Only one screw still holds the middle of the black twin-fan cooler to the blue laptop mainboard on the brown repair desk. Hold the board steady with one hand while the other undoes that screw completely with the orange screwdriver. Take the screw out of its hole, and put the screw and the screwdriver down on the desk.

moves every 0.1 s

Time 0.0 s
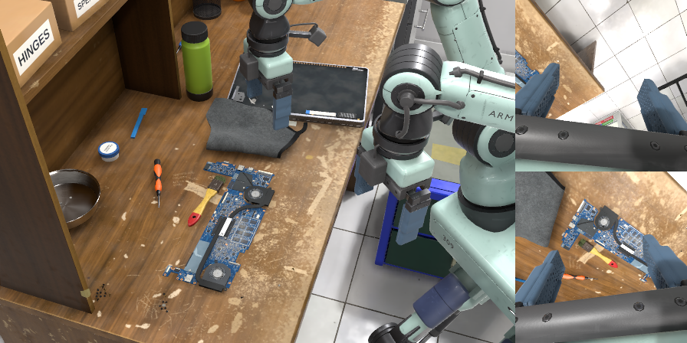C544 R500676474500600500543500410094e573620492 L539664399500600500543500410094e610620379

hold
R500498500 L500498500
R500492500e500492500 L500492500e500492499
R499482500e500483500 L499482500e499483498
R499472499e499474500 L499472500e499474498
R498465499e499470499 L498465499e498470498
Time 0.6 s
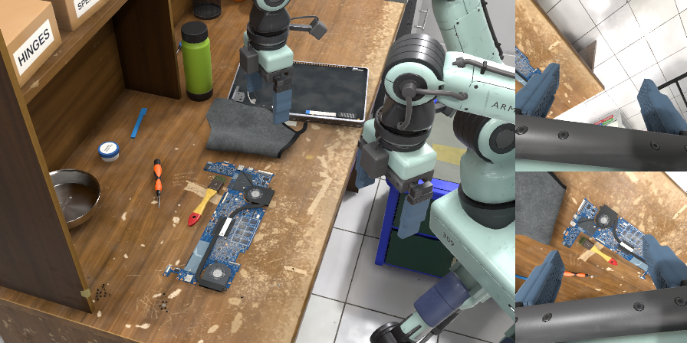C544 R500672474500600500543500410094e573616492 L539659399500600500543500410094e610617379

R499465499e499468499 L499466499e499468498
R499466500e500467500 L499466499e499467497
R499468500e500466500 L499468500e500465496
R498469499500500501500e500465500 L499469500500500501500e500464495
R499470499e501465500 L499470500e500464494
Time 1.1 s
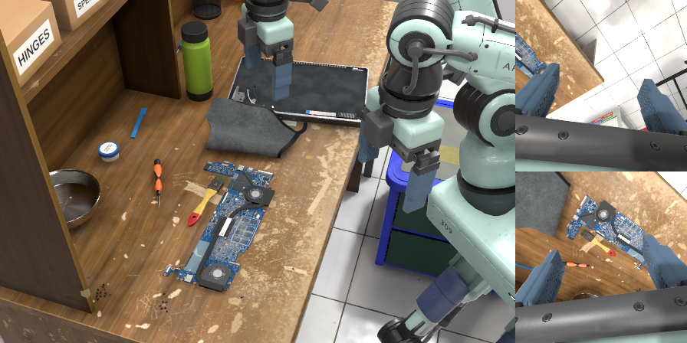C544 R500658474500600500543500410094e572603491 L539646398500600500543500410094e609604378

R499472500e501465500 L500473500e500464493
R501477501e501465501 L501477500500500500500e500464492
R502485501500500499500e501469501 L502485500500500499500e500467492
R502494501 L501493501
hold
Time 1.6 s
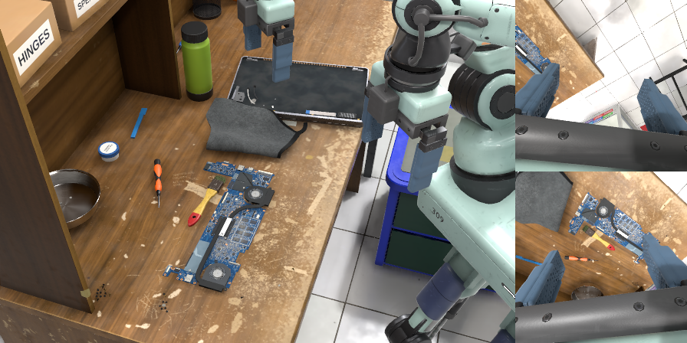C544 R500650474500600500543500410094e573591492 L539638398500600500543500410094e610590375

hold
L503499501
hold
hold
R493506500500506500485
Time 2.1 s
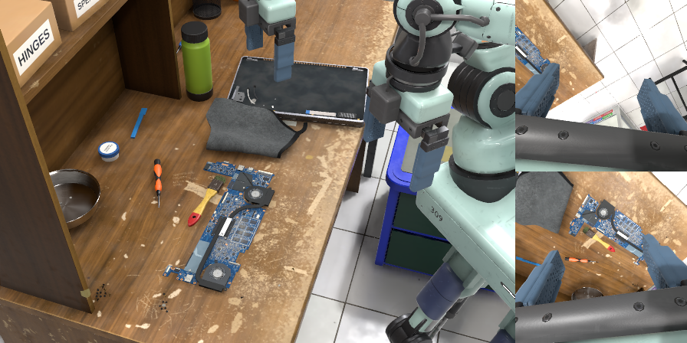C544 R500650474500600500543500410094e573590492 L540638399500600500543500410094e610590375

R487514502500513501471
R475529506500526502500
R462542508499538502485
R451554510498548503500
R446560512498554503485
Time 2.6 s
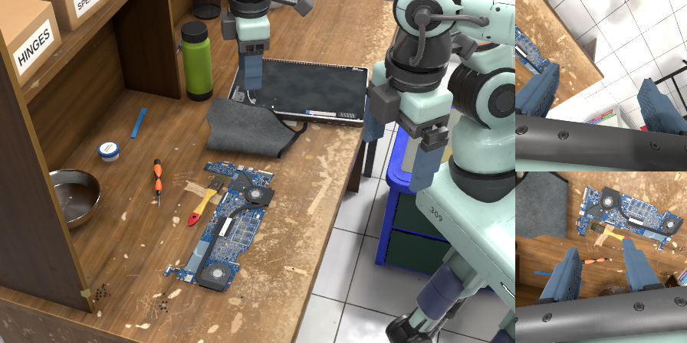C544 R490661476498600500510500400050e564593490 L540638399500600500543500410094e610590375

R444563512497556504500
R443564513497557504493
R443564513496557504500
R442564513496557504500
R442564512495558503500
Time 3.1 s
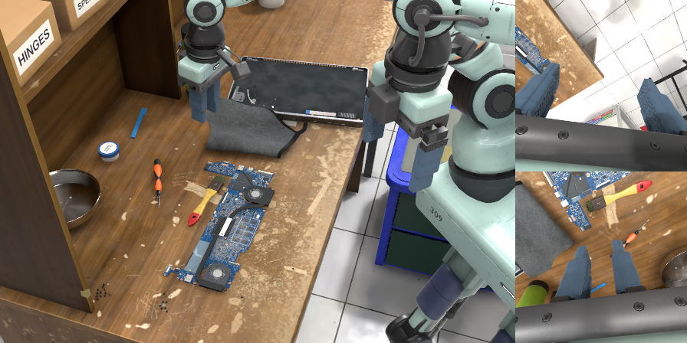C544 R469686481494600499439495421028e544605485 L540638399500600500543500410094e610590375

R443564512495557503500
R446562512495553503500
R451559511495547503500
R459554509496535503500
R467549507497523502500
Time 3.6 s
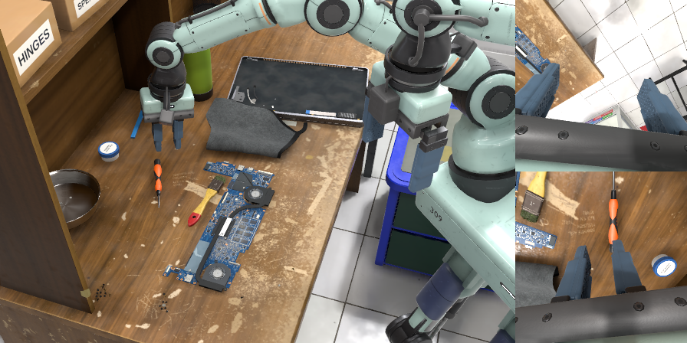C544 R449710486490599498403490478028e526627480 L539638399500600500543500410094e610590375

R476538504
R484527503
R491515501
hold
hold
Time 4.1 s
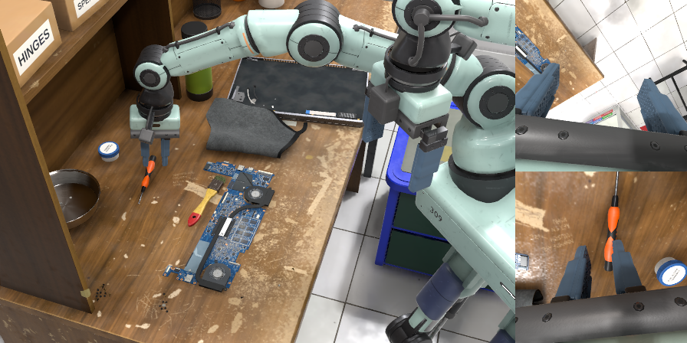C544 R442720488489599498401489488028e520640480 L539638399500600500543500410094e610590375

hold
hold
R500500500
R499500500500501501503
R497500501496506503500
R494500502491514505500
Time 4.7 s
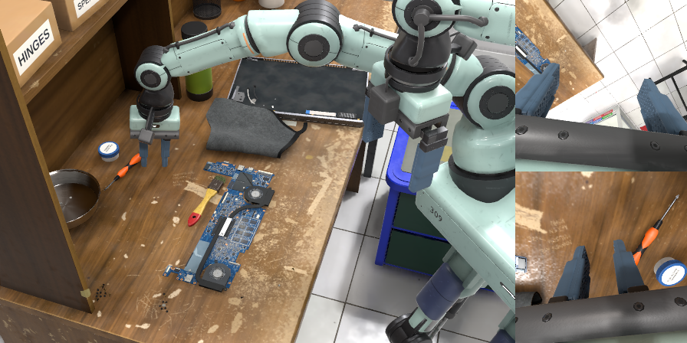C544 R442720488487599497401487491031e520640480 L539638398500600500543500410094e610590375

R489500505483524508500
R483500508477532510500
R477500513471538510500
R473499516468539508503
R473499516465539506500
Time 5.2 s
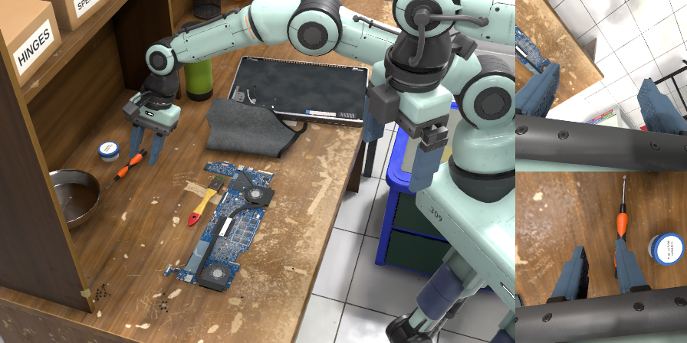C544 R435721491469592475410480539034e522641490 L540638398500600500543500410094e610590375

R475498514464537504500
R481498511467531503500
R486498507473524502500
R492498504483514501500
R496499502491507500500
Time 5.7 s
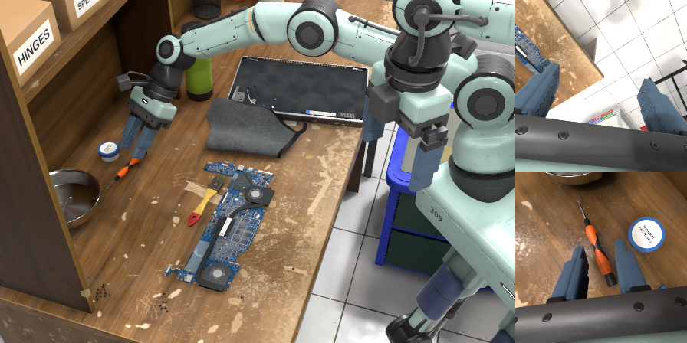C544 R428720495453577457431499573034e523648500 L540638399500600500543500410094e610590375

hold
hold
hold
R501504500
R502509499
R502515499
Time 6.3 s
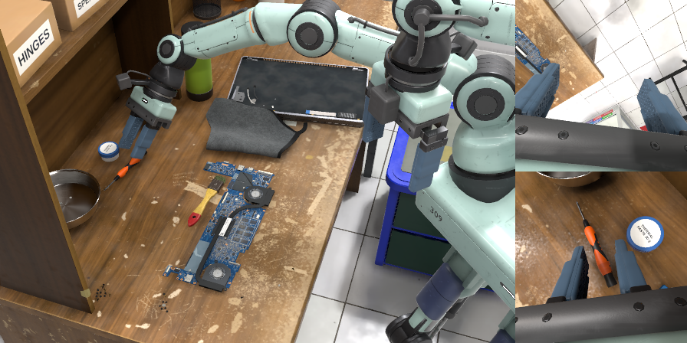C544 R428721495453577456432500573034e523649501 L539638399500600500543500410094e610590375

R502518499500501500500
R501516500
R500512500
R500507500
hold
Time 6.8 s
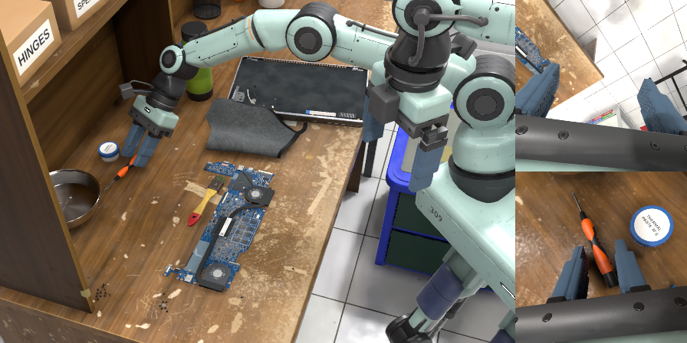C544 R428726495453577456432500574034e522652501 L539638399500600500543500410094e610590375

R500502500
hold
R500501500500500500494
hold
R500500500500500500490
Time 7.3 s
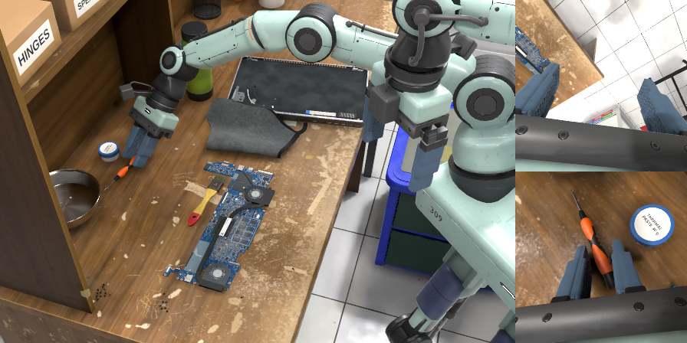C544 R429727495453577457432500574028e522652501 L540638399500600500543500410094e610590375

hold
R500500500500500500512
hold
hold
hold
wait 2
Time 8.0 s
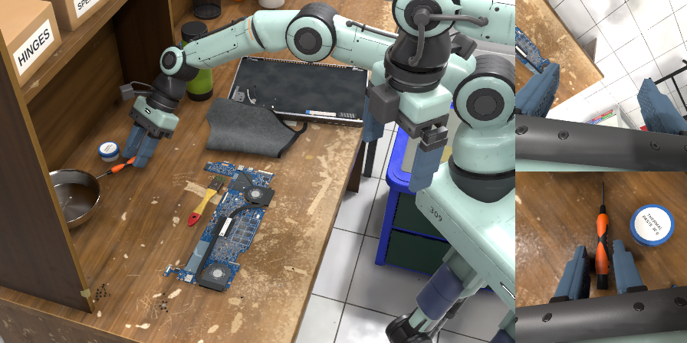C544 R429727495452577457433500574030e523652501 L539638399500600500543500410094e610590375

R500500501500506500500
R500501501500511500500
R500501501500514500500
R500501500500511500470
R500501500500507500500
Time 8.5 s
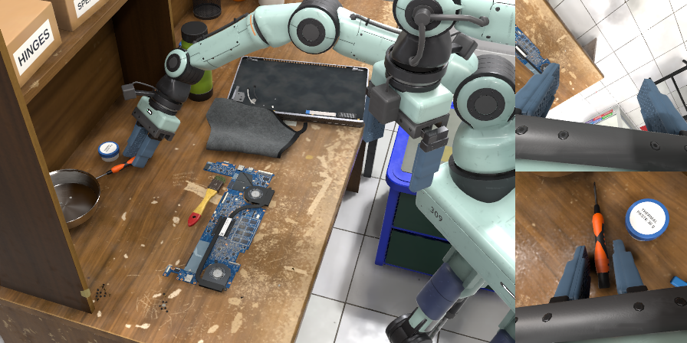C544 R429727496448576462442500581028e523647501 L540638399500600500543500410094e610590375

hold
hold
R500500500 L499501501500500500488
R501495501 L496505504501499503500
R503488502 L492512509503497506488
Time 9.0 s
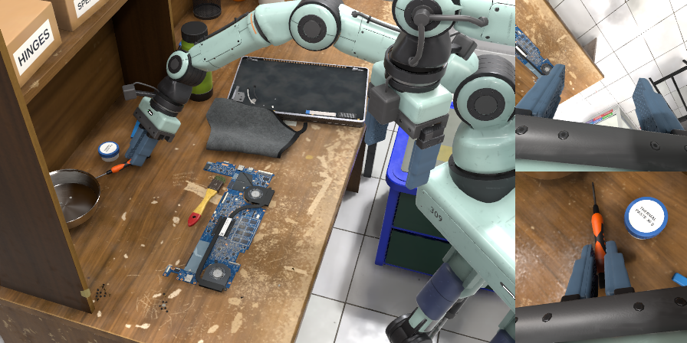C544 R429727495447576464444500583014e524646501 L539638399499600500543500410082e610590375

R507475505 L484524518508494514500
R512462506 L476536527513490520488
R522454501503498498500 L468547536520485525500
R531451493507495496500 L464553541525480527489
R542458479513490493500 L462556545530478526500
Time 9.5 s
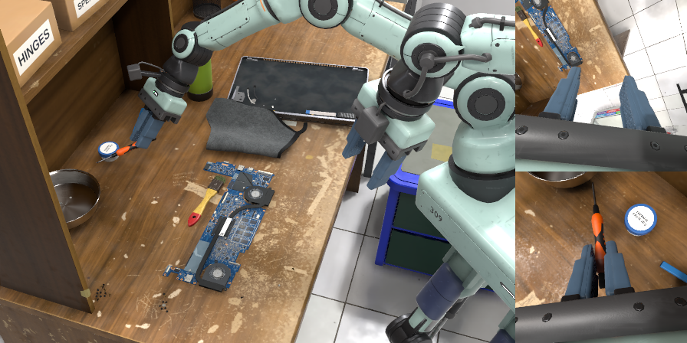C544 R434713496448578465443499582014e529632500 L530652409475595516552527419048e614589372

R551467468517487490500 L462556545533476524488
R558475459520484488500 L462556546536476521500
R560480455520483487500 L462556545538475518500
R561481454520482486500e528457467 L463556543540474516500
R561481453519482485500e528464470 L463556541541474513500e428538491
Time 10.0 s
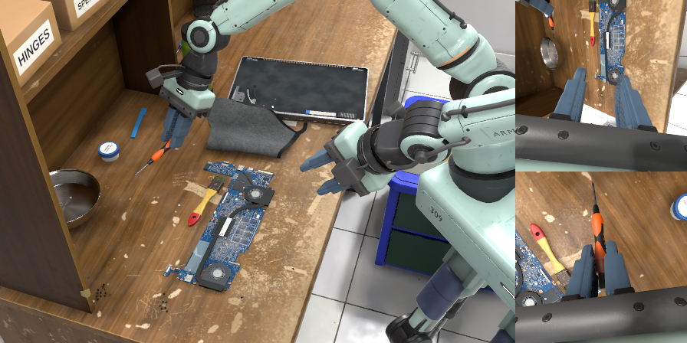C544 R455702481466591477427490568014e539611488 L516674428442570542558571461036e605592372

R561480453519481485500 L464554539543474512500e417553489
R561480454518481484500 L464550538545474512500
R560481456517481484500 L464544535547474515500
R556482459515482484500 L463538531546475517500
R545485466512485486500 L464530523541477518500
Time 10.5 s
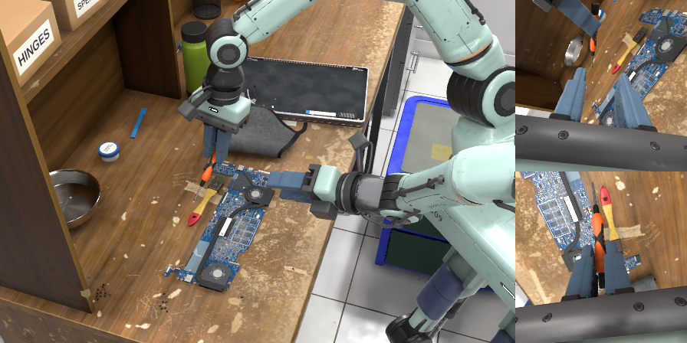C544 R478695463490599493411494545014e548600479 L502693442418531548547584527036e572618370

R533489475509489489500 L466522516535480518500
R520493486506493493500 L473515509524485514500
L481510505515490510500
L489505502
hold
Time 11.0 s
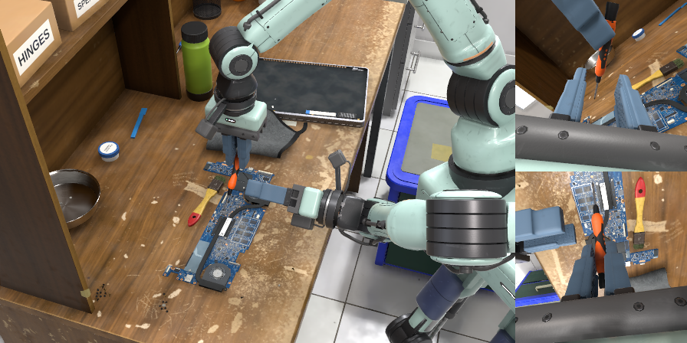C544 R486692457500600500407500536014e550599476 L491699447407502536525575561036e558644375

R500500499
L500501501
hold
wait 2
L495500502500501501500
L489499504
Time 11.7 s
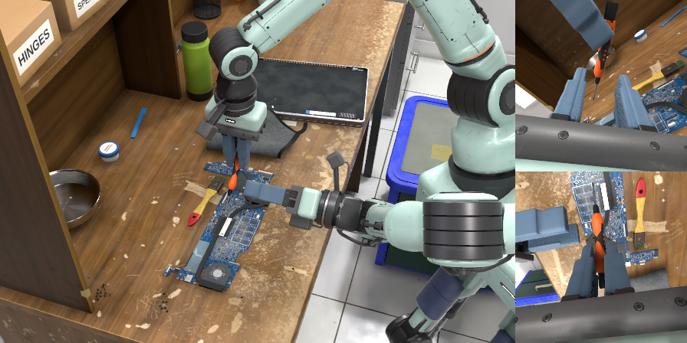C544 R486692456500600500407500536014e550599475 L491699447407501536524575562036e557645375

L478499507
L470498510501501501500e496505512
L470498510
L476499508
L486499505
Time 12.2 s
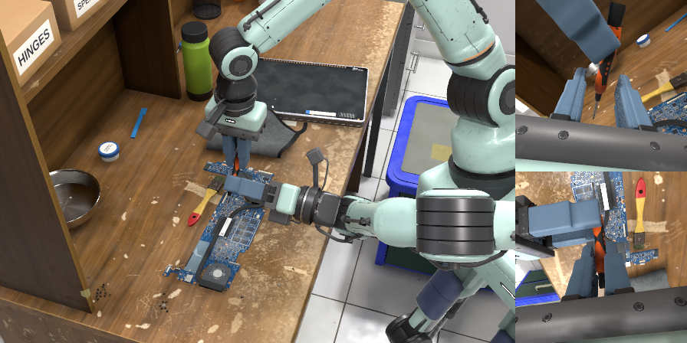C544 R486692456500600500407500536014e550599475 L481699451407499537524575562036e556647379

L493500502500500500464
hold
hold
hold
R500500500500500500520
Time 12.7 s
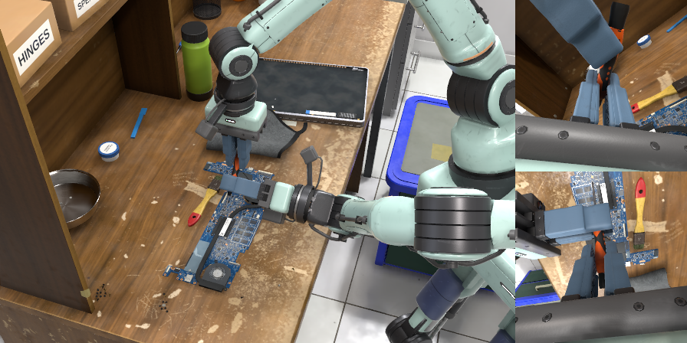C544 R486692456500600500407500536014e550599475 L480699451407499537524575562012e556647380

hold
hold
hold
L499500500502500499500
R499497498 L500500500512500495500
R497495495 L500500500526500490500
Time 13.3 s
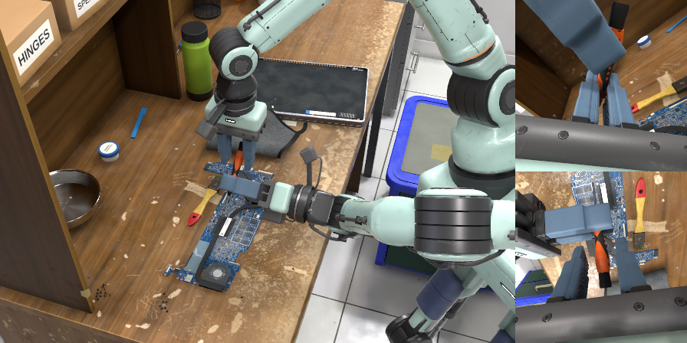C544 R486692456500600500407500536034e550599475 L479699451407499537525573564012e556648379

R494493487 L500500500541500484500
R492494480 L500500500551499481500
R493501480 L499500500552499480500
R495509485 L500499499547499482500e503530480
R498512492 L500499499533500488500
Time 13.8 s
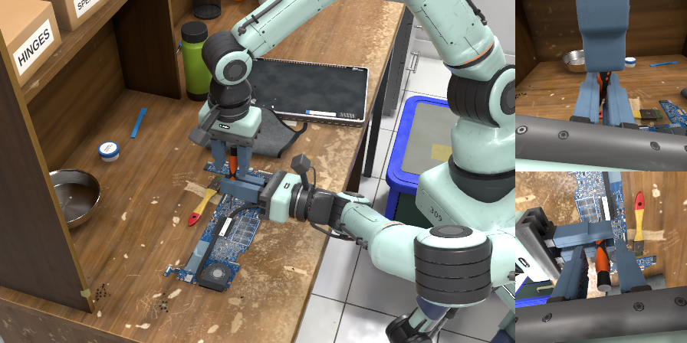C544 R484691450500600501407500536034e548600472 L479699451407500536535517592012e556659371

R499510496
R500506499
R500504500499500500466
hold
hold
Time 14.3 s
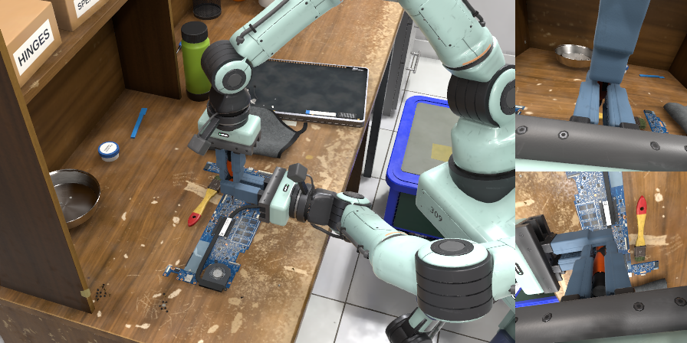C544 R484694450500600500407500536015e547601471 L480699451407500536536500593012e557662369

R500500500500500500500
hold
hold
L500500500500500500518
hold
hold
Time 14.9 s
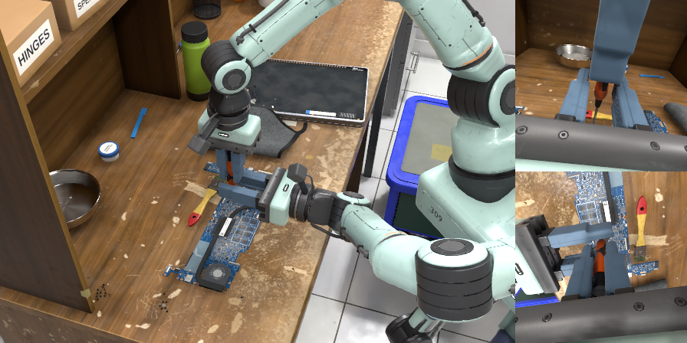C544 R484694450500600500407500536015e547601471 L480699451407500536536500593030e557662369

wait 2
L505500498
L512501496500500499500
L525504491498500496497
R500500500500501500500 L534511488497500491485
R499502497500506500500 L532530491494500483500
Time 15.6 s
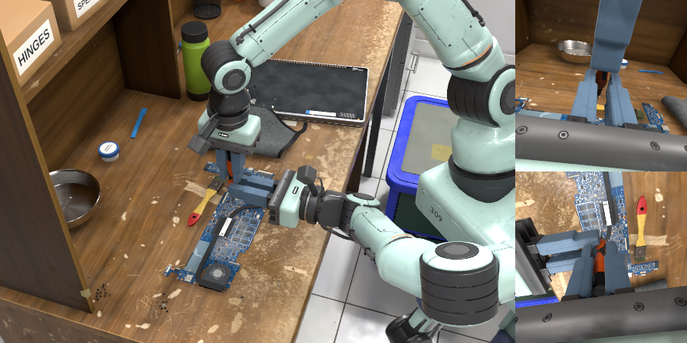C544 R484694450500600500407500536015e547601471 L485700449407504536536500593015e558660366

R497504494500513500500 L523549497491500476492
R493508487500522500500 L511562502489500471500e496488513
R490512483500529500500 L504561504489500470495
R490518482500534500500 L500549504491500474500
R493524484500536500500 L498535502493500479500
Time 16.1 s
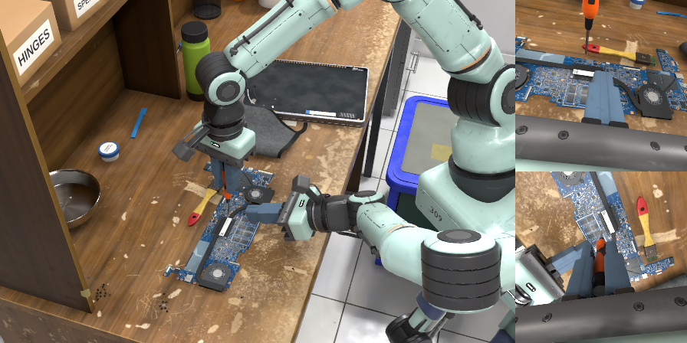C544 R481697445500600500420500560015e544604466 L491720449414539533536500593000e557655369

R495527490500536500500 L498522502
R498527493500535500500 L498513501
R498522497500529500500 L498507501499500497500
R499516498500521500500e497506486 L499503500
hold
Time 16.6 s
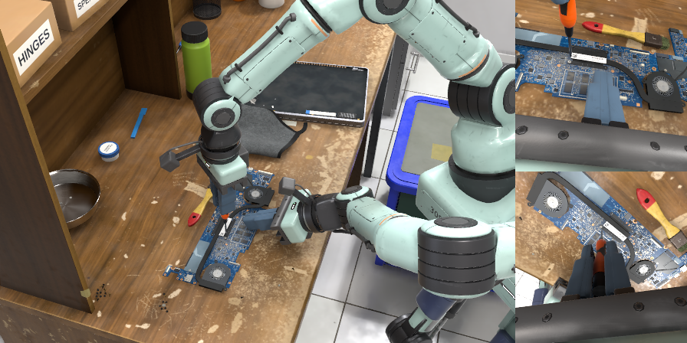C544 R480706442500600500453500588015e540608460 L490725449419550532536500593000e556654372

hold
hold
R500501500
R500501500500500500500
hold
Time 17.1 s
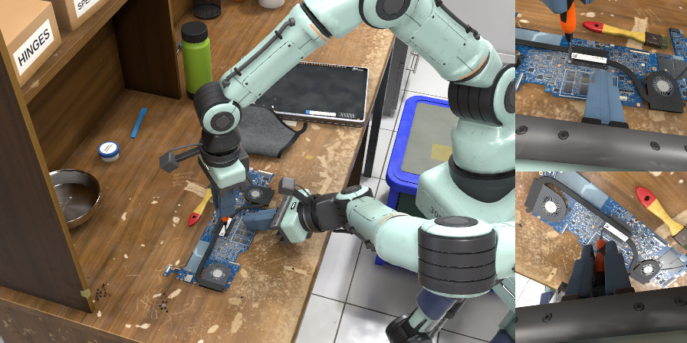C544 R480708442500600500457500590015e540608458 L490725449419550531536500593000e556654372

hold
R499501499
R499502499e500501494
R499503499e501502492
R499503499e501501491
R499503500e501502492
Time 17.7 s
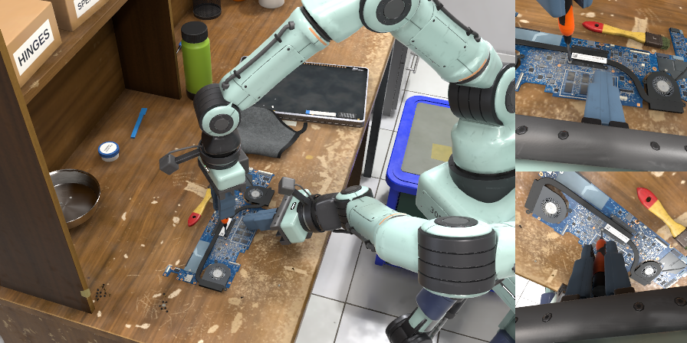C544 R480709442500600500457500590015e540609457 L490725449419550531536500593000e556654372

R499503500
L500503500
R500502500
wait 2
R500501500
R499500500e501500496
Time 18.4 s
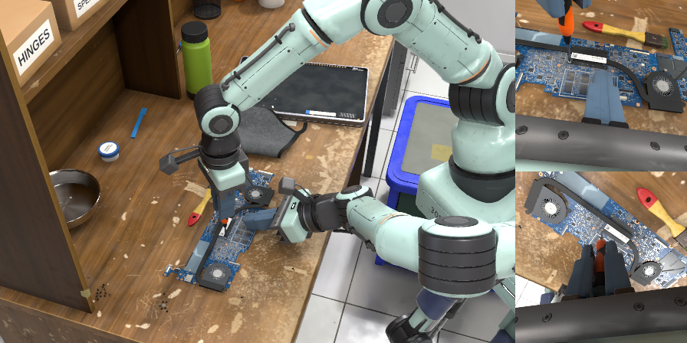C544 R480709442500600500457500590015e541609455 L490725449419550531536500593000e556654372

Re502500494
hold
R499501500
Re502501493
hold
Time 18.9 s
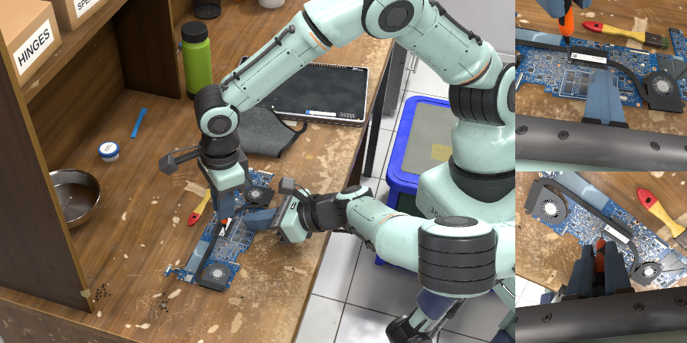C544 R479709442500600500457500590015e541609453 L490725449419550531536500593000e556654372

R500502500
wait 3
R500501500
R500500500
hold
hold
R500501500
hold
R500502500
hold
hold
R500504501
R500506501
R500508501
